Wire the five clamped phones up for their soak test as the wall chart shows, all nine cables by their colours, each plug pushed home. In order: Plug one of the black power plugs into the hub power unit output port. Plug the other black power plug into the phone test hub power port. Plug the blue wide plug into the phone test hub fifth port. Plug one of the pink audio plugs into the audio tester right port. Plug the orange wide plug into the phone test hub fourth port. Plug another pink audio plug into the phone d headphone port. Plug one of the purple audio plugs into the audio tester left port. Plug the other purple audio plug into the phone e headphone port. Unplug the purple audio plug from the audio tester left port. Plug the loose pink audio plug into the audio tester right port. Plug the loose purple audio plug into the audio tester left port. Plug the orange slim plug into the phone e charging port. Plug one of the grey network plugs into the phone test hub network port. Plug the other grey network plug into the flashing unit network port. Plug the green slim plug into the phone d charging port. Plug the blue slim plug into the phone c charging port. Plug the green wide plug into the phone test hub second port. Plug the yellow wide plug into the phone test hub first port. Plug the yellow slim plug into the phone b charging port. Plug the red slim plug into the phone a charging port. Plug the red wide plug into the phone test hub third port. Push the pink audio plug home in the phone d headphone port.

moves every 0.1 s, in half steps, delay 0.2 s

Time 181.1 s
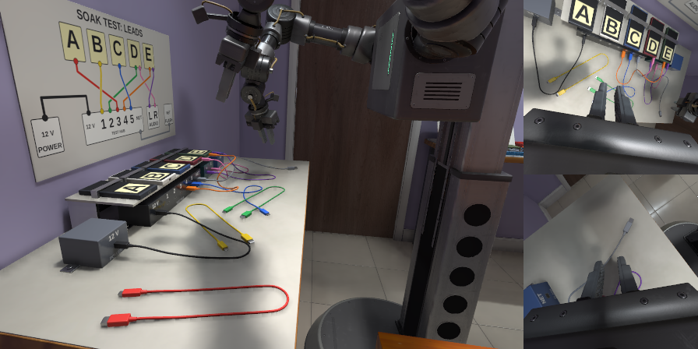C516 R509550530533587537575500434023e512448541 L475506418466587535516469594014e511446335

R550552531500560500500
R539566520500556500500
R528562510501540498500
R518548504500524500500
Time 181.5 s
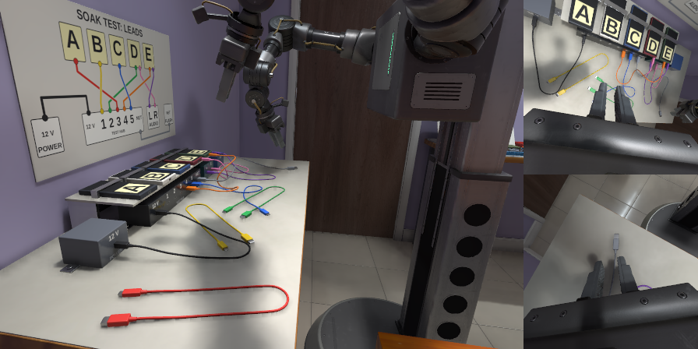C516 R518558536544587523546500411023e516457557 L475506418466587535516469594014e511446335

R506526501500510500500
hold
hold
hold
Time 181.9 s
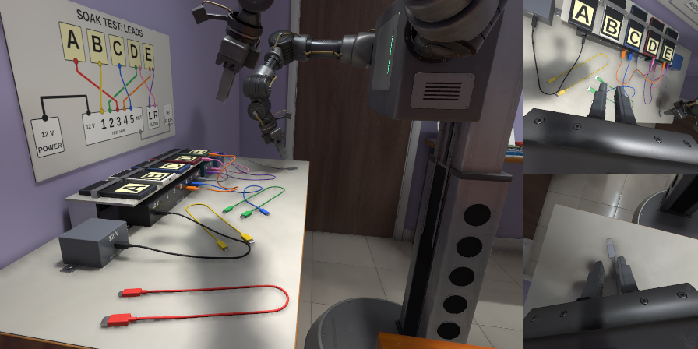C516 R521566537548586516532500405023e516463560 L475506418466587534516469594014e511446335

R509514504
R517528505500502500500
R525538507500504500500
R523538508
